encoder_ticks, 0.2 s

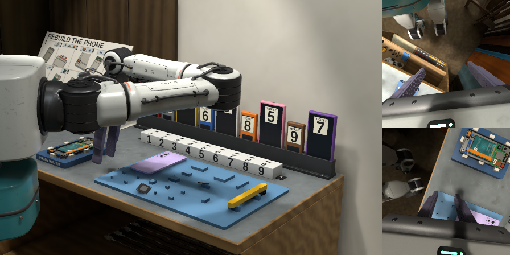R joints 93 71 -88 127 -85 82 -7, 378 -243 65, 9 18 -98, 89 -45 0, 50. L joints 116 45 -88 121 -64 97 -102, 337 158 181, 0 0 -100, 0 100 0, 128. Torso joints 266. Camera -1168 -424 639, 95 -3 -31, -3 -100 1
3107,2853,1052,3489,1086,2981,1969,50,3366,2560,1046,3428,1323,3153,892,128,266

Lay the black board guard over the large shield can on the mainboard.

3088,3010,1068,3530,1136,2963,1805,50,3366,2559,1045,3428,1323,3154,893,128,265
